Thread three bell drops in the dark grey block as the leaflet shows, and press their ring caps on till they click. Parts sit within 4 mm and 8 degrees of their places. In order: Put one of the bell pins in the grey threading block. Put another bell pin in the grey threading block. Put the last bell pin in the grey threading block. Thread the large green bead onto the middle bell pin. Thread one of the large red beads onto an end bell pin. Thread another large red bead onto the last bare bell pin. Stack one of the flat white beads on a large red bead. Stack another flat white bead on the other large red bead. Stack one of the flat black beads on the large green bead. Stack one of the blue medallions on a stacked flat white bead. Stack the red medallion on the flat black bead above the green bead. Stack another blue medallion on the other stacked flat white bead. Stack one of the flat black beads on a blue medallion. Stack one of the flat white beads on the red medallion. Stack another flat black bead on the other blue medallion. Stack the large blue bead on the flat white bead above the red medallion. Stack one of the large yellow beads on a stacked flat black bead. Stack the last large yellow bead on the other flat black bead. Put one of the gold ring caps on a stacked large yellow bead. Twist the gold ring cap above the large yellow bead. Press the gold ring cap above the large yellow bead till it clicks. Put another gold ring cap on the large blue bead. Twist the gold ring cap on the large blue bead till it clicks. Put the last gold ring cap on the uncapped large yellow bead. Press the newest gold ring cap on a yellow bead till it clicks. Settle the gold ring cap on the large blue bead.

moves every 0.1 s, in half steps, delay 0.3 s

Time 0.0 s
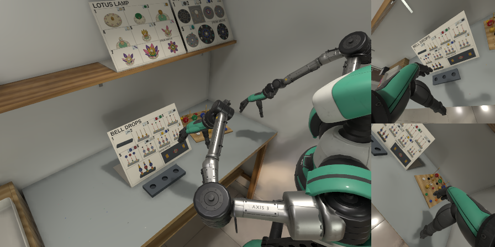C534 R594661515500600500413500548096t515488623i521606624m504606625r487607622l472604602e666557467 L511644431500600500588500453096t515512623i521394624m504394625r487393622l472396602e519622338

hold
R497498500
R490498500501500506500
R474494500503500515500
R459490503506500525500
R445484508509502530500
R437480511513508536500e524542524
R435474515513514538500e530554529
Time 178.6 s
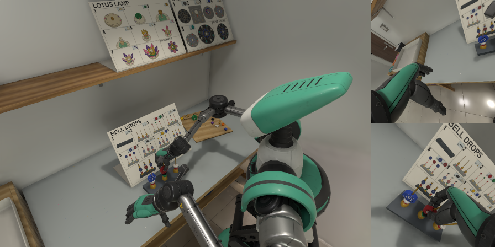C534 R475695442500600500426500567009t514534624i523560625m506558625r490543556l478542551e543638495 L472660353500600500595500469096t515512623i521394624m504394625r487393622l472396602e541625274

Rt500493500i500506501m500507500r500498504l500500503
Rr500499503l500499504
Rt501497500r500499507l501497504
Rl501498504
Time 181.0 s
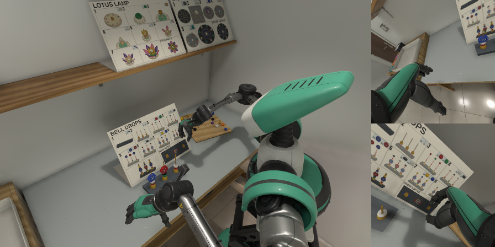C534 R503680484499600500434500575026t515526624i523567626m506567625r490541566l479539559e587634520 L472660353500600500595500469096t515512623i521394624m504394625r487393622l472396602e542624274

R554514601500508500500
R553512603502508499500
R551512604502508499500e571502481
R547512605500506500500e561506481
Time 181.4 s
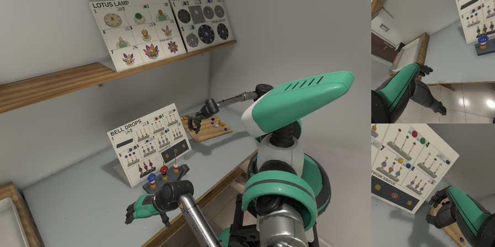C534 R515683505499600500438500578026t515526624i523567626m506567625r490541566l479539559e610634521 L472660353500600500595500469096t515512623i521394624m504394625r487393622l472396602e542624274

R544512605500508500500e549506481
R543510606500508500500e539500484
R543516606500508500500e526500488
R541512608501508502500e520500490
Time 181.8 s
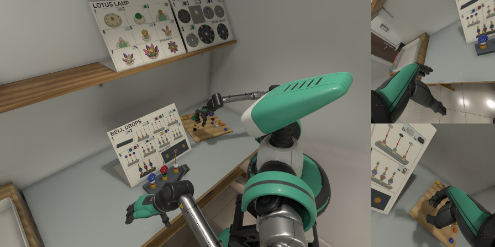C534 R526686527500600500442500582026t515526624i523567626m506567625r490541566l479539559e626634517 L472661353500600500595500469096t515512623i521394624m504394625r487393622l472396602e541625274

R538514607502508499500
R537514609502508499500
R534514609501508502500
R535512610501508502500
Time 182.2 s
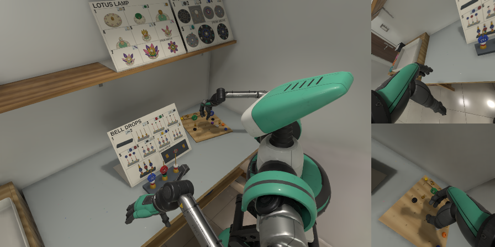C534 R534688549500600499447500585026t515526624i523567626m506567625r490541566l479539559e632634514 L472660353500600500595500469096t515512623i521394624m504394625r487393622l472396602e542625274

R537512609503508500500
R534516606502508499500
R529524597500508500500
R524532582501506502500
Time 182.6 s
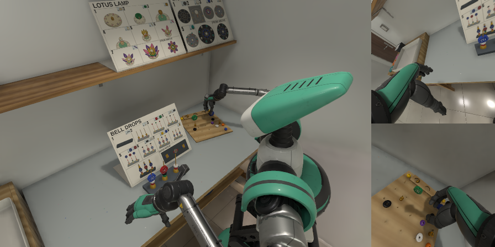C534 R541691573500600499452501588026t515526624i523567626m506567625r490541566l479539559e630634515 L472660353500600500595500469096t515512623i521394624m504394625r487393622l472396602e541625274

R516534552
R507530526
R501518507
hold
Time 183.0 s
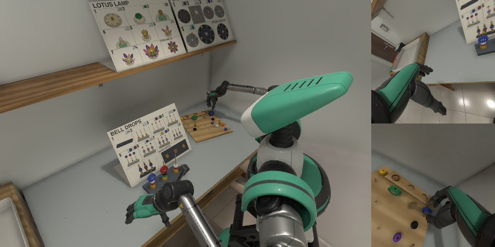C534 R548696593500600499456501590026t515526624i523567626m506567625r490541566l479539559e624635517 L472660353500600500595500469096t515512623i521394624m504394625r487393622l472396602e542625274

hold
hold
hold
R500512500
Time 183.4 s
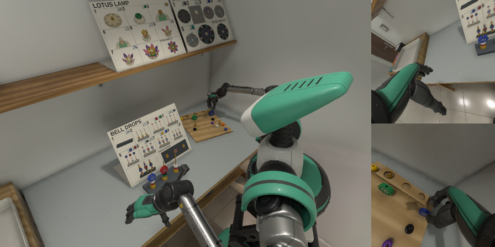C534 R549701597500600500456500590026t515526624i523567626m506567625r490541566l479539559e621635518 L472660353500600500595500469096t515512623i521394624m504394625r487393622l472396602e541625274

R499524498500502500500
R499530498
R500530500
R500528500
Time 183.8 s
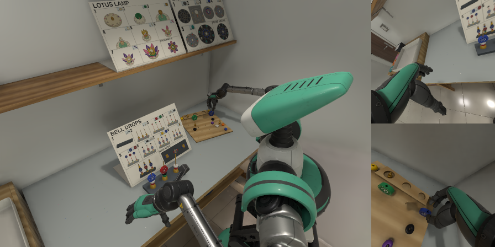C534 R549702596500600500457500590026t515526624i523567626m506567625r490541566l479539559e621635518 L472660353500600500595500469096t515512623i521394624m504394625r487393622l472396602e541625274

R499522498
R499512498
hold
hold
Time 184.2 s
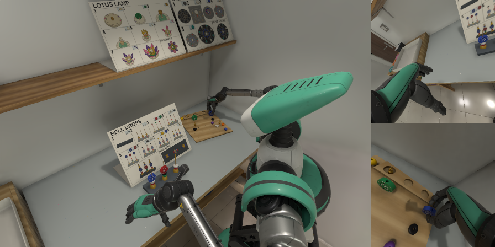C534 R549708596500600500457500590026t515526624i523567626m506567625r490541566l479539559e620636519 L472660353500600500595500469096t515512623i521394624m504394625r487393622l472396602e541625274

hold
Rt500505500i500494500m500495500
hold
Rt500505500i500493500m500495500
Rt500505500i500493500m500494500
Rt500505500i500494500m500495500
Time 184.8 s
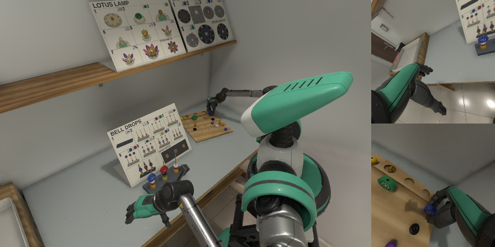C534 R549709596500600500457500590024t515527625i523566626m506566626r490541566l479539559e619636519 L472660353500600500595500469096t515512623i521394624m504394625r487393622l472396602e541625274

Rt500505500i500493500m500494500
Rt500501499i500497499m500499499
Rt500505498i499496498m500497498r500500499
Rt501510497i499495497m500495497r500500497l500500498
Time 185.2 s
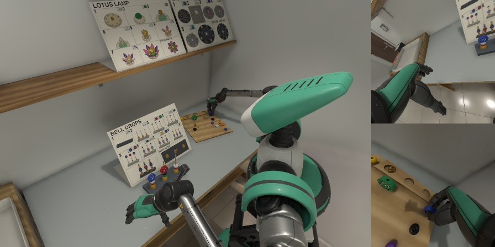C534 R549709596499600500457500590010t515533625i524558626m506559626r490541566l479539559e619636519 L472660353500600500595500469096t515512623i521394624m504394625r487393622l472396602e541625274

R502500499t501512496i499494497m500494497l501500497
Ri499494498r500500497
Rr500500497l501501498
Ri498493498l501501498
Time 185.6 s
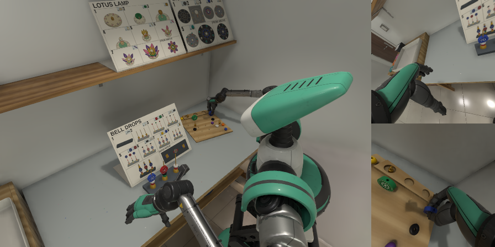C534 R549710596499600500457500590008t515534624i524556626m506559625r490541565l478539559e619636519 L472660353500600500595500469096t515512623i521394624m504394625r487393622l472396602e541625274

Rt501510497r500500497l500500498
Rl500500498
Rm499494498r500501497l500500498
R500496500
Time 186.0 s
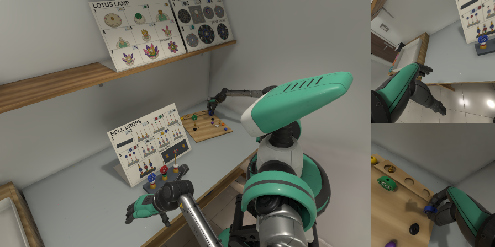C534 R549710596499600500457500590007t515535624i524557626m507558625r490541561l479540555e619636519 L472660353500600500595500469096t515512623i521394624m504394625r487393622l472396602e541625274

R500478500r500501497l500501498
R500458497
R496446490
R490446477r500501499l500501499
R478452448499498498500
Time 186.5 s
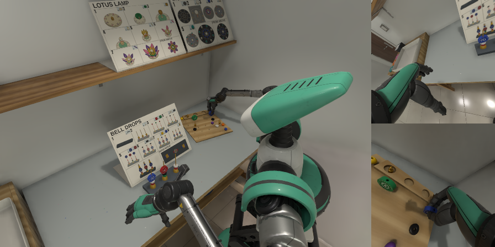C534 R549708596500600500457500590007t515535624i523556626m506558625r490541558l479540552e620636519 L472660353500600500595500469096t515512623i521394624m504394625r487393622l472396602e541625274

R465460421499494498500e529500491
R458468407500494500500e527502492
R455476401500494500500e519504494
R453476398498492501500
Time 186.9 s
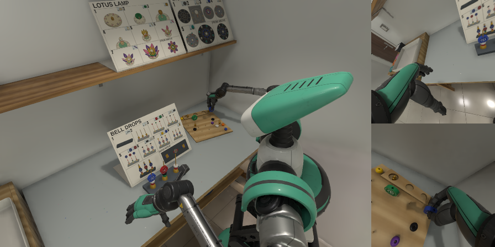C534 R546698591500600500457500590007t515534624i523556626m506558625r490542556l478542551e624634517 L472660353500600500595500469096t515512623i521394624m504394625r487393622l472396602e541625274

R456480395497492500500
R454480396499492498500
R453480398499492498500
R453478398497492500500
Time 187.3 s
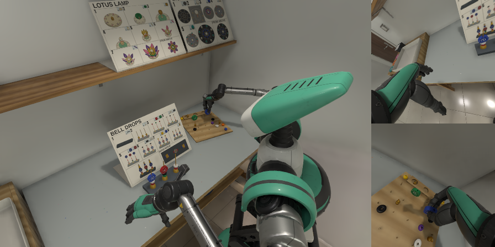C534 R538692571500600501453499588007t515534624i523556626m506558625r490542556l478542551e628635515 L472660353500600500595500469096t515512623i521394624m504394625r487393622l472396602e541625274

R456478398498494501500
R456478398500494500500
R456478398499492498500
R454478399497492500500
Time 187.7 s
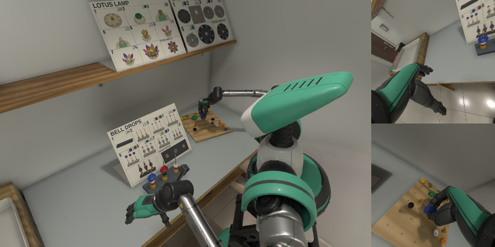C534 R529687549500600500448500585007t515534624i523556626m506558625r490542556l478542551e627634516 L472660353500600500595500469096t515512623i521394624m504394625r487393622l472396602e541625274

R454478399497492500500
R456478398499494498500
R456478398500494500500
R456478398500492500500e421492510
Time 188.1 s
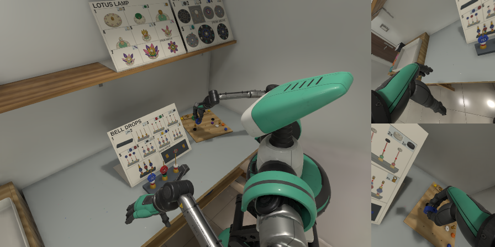C534 R520682528500600500444500583007t515534624i523556626m506558625r490542556l478542551e619634519 L472660353500600500595500469096t515512623i521394624m504394625r487393622l472396602e541625274

R456478398500492500500e413486504
R454476399500494500500
R456480398497494500500
R456480398497492500500
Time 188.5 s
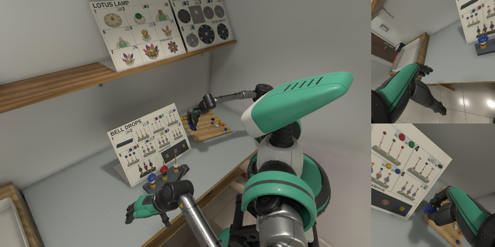C534 R511678506500600500440500580007t515534624i523556626m506558625r490542556l478542551e604634521 L472660353500600500595500469096t515512623i521394624m504394625r487393622l472396602e541625274

R454478399500492500500e402482479
R456476398500492500500
R457476399500494500500
R461480407497494500500
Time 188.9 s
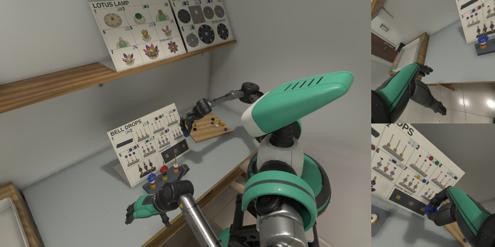C534 R501673485500600500436500577007t515534624i523556626m506558625r490542556l478542551e584632520 L472660353500600500595500469096t515512623i521394624m504394625r487393622l472396602e541624274

R463482418498494501500
R474486440
R484490461500496500500e466490477
R493496483e485492489
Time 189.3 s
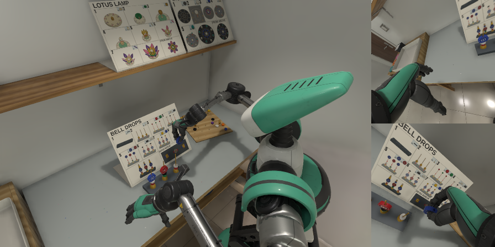C534 R492669464500600500433500574007t515534624i523556626m506558625r490542556l478542551e564628512 L472660353500600500595500469096t515512623i521394624m504394625r487393622l472396602e541625274

Re497496497
hold
hold
hold
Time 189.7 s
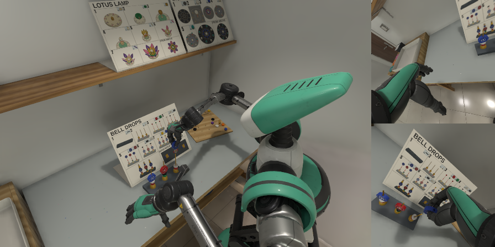C534 R488667455500600500431500572007t515534624i523556626m506558625r490542556l478542551e556627506 L472660353500600500595500469096t515512623i521394624m504394625r487393622l472396602e541625274

R500498500
R500498500
hold
hold
R500502500500502500500
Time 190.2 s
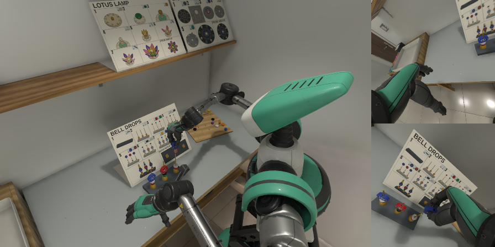C534 R488667455500600500431500572007t515534624i523556626m506558625r490542556l478542551e556626506 L472660353500600500595500469096t515512623i521394624m504394625r487393622l472396602e541624274

R500506500
R500510497500502500500
R500512497500504500500
R502512499
R500512500500504500500
R499510498
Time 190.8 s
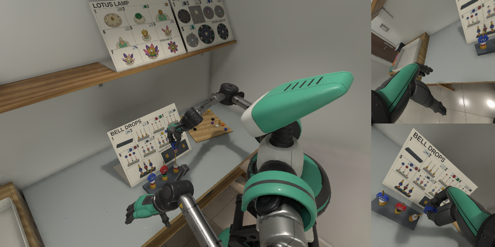C534 R488668455500600500431500573007t515534624i523556626m506558625r490542556l478542551e555627506 L472660353500600500595500469096t515512623i521394624m504394625r487393622l472396602e541624274

R500510497500502500500
R500510497500504500500
R500512500
R500512500500502500500
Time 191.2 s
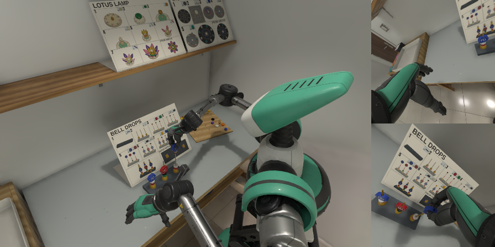C534 R488671455500600500433500575007t515534624i523556626m506558625r490542556l478542551e555628506 L472660353500600500595500469096t515512623i521394624m504394625r487393622l472396602e541624274

R500512500500502500500
R500512500500504500500
R501510502
R500510503
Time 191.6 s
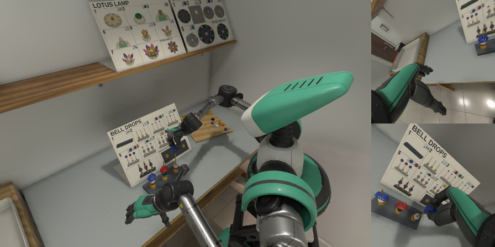C534 R488673454500600500435500576007t515534624i523556626m506558625r490542556l478542551e554629505 L472660353500600500595500469096t515512623i521394624m504394625r487393622l472396602e541624274

R500510506
R501510504
R501510502
R500510500
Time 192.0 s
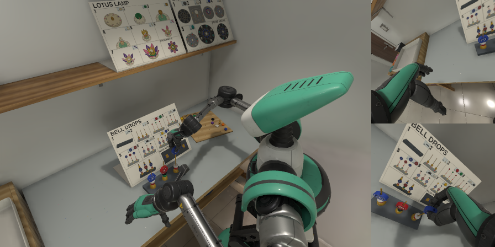C534 R488676454500600500436500577007t515534624i523556626m506558625r490542556l478542551e554630505 L472660353500600500595500469096t515512623i521394624m504394625r487393622l472396602e541624274

R500506500
hold
hold
R500520500
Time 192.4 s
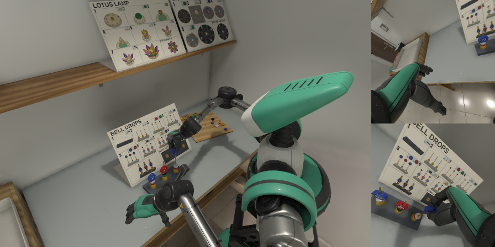C534 R488678455500600500436500577007t515534624i523556626m506558625r490542556l478542551e554631505 L472660353500600500595500469096t515512623i521394624m504394625r487393622l472396602e542624274

R500544500
R500564500e500520500
R500568500e500522500
R500558500e499520498
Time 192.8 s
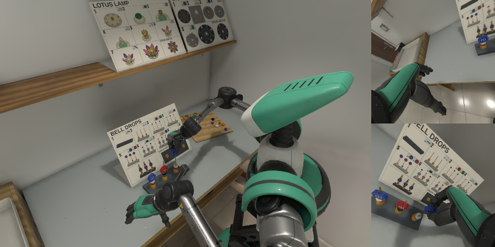C534 R488679455500600500436500577007t515534624i523556626m506558625r490542556l478542551e554632505 L472660353500600500595500469096t515512623i521394624m504394625r487393622l472396602e542624274

R502542499
R500520500
hold
hold
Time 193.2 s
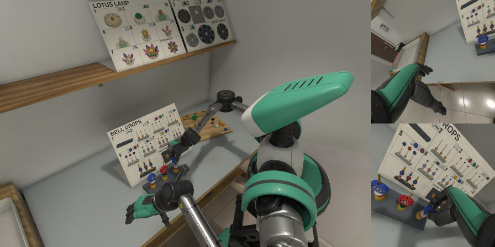C534 R488693455500600500436500577007t515534624i523556626m506558625r490542556l478542551e554637505 L472660353500600500595500469096t515512623i521394624m504394625r487393622l472396602e541624274

hold
Rt501505499i500496499m500497499
Rt499500500i500499500m500499500
Rt500499500i500501500m500501500
Rt500499500i499502500m500502500
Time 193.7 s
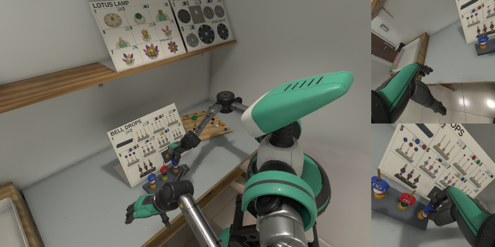C534 R488695455500600500436500577007t515534624i523556626m506558625r490542556l478542551e554638505 L472660353500600500595500469096t515512623i521394624m504394625r487393622l472396602e542624274

Rt500499500i500503500m500503500
Rt500498500i500503500m500503500
Rt500493500i500510500m500508500r500500503l500499503
Ri500508500r500499504
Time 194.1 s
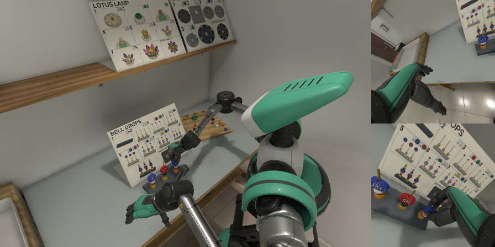C534 R488695455500600500436500577011t515532624i523558626m506559626r490542556l478542551e554638505 L472660353500600500595500469096t515512623i521394624m504394625r487393622l472396602e541624274

Rt500496500r500497504l501498506
Rr500499505l500499503
Rl500500503
Rr500500504l500500502
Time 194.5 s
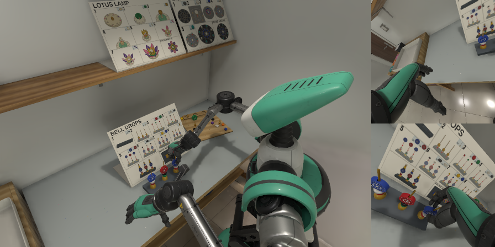C534 R488695455500600500436500577025t515526624i523567626m506567626r490542559l478541553e554638505 L472660353500600500595500469096t515512623i521394624m504394625r487393622l472396602e541624274

R502488499
R502468499r500500502
R500444500l501500501
R500424500r500500501
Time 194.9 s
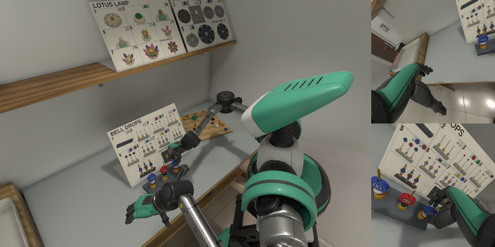C534 R488695455500600500436500577026t515526624i524567626m506568626r490540564l478540557e554638505 L472660353500600500595500469096t515512623i521394624m504394625r487393622l472396602e541624274

R500424500
R500444500l500499501e500472500
R500468500
R500486500
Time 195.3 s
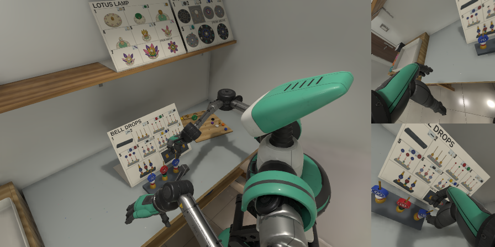C534 R488683455500600500436500577026t515526624i524567626m506568626r490540566l479540559e554634505 L472660353500600500595500469096t515512623i521394624m504394625r487393622l472396602e541624274

hold
hold
hold
Rt500496501i500506501m500496497
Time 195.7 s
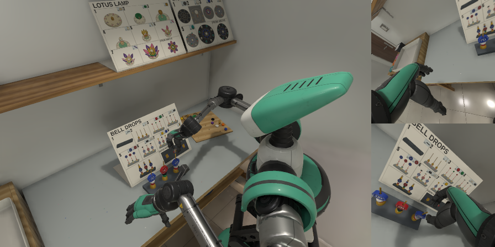C534 R488677455500600500436500577026t515526624i524567626m506568626r490540566l479539559e554630505 L472660353500600500595500469096t515512623i521394624m504394625r487393622l472396602e541625274

Rt500485502i498518502m499483486
Rt500472501i497530500m499478470
Rt501468498i494529497m500482459
Rt500476496i494521496m501492465
Ri495510497m501498483
Rm501499494
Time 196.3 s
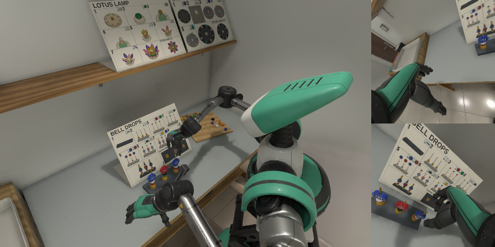C534 R488677455500600500436500577048t515505627i521591628m505547603r490540566l479539559e554630505 L472660353500600500595500469096t515512623i521394624m504394625r487393622l472396602e541625274

Rm500500497
R503500503t500508502i499497501
R512504516t500514502i499492502
R523508536500502500500t501515500i500489502
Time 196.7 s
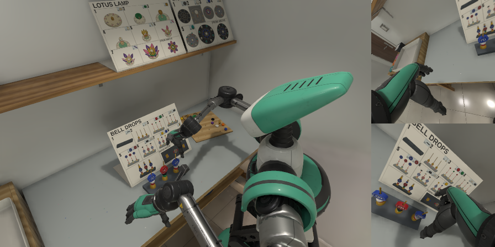C534 R488677455500600500436500577071t515488623i516606624m506543577r490540566l479539559e554630505 L472660353500600500595500469096t515512623i521394624m504394625r487393622l472396602e541625274

R538512562500504500500t500512496i500488501
R551516583500504500500t500510490i500489495
R558520593500504500500t501511484i500490491e600506548
R558522596500506500500t501509486i501490484e608504541
